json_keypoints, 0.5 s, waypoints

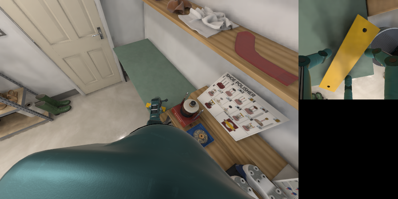R 538 72 25, 0 0 -100, -100 1 0, 84, tips 0 -50 152, 43 25 152, -43 25 153. Camera 95 19 929, 49 14 -86, 27 -96 0
{"arm": {"points": [538.2, 71.9, 144.8, 590.3, 71.2, 24.9, 486.5, 72.6, 24.7], "thumb": [0.0, -50.2, 152.4], "index": [43.4, 25.0, 152.5], "middle": [-43.5, 25.1, 152.7]}}

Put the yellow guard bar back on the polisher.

{"arm": {"points": [538.4, 71.9, 144.7, 580.9, 71.4, 24.8, 496.1, 72.5, 24.7], "thumb": [0.0, -39.8, 151.5], "index": [32.4, 18.7, 151.5], "middle": [-32.5, 18.8, 151.8]}}
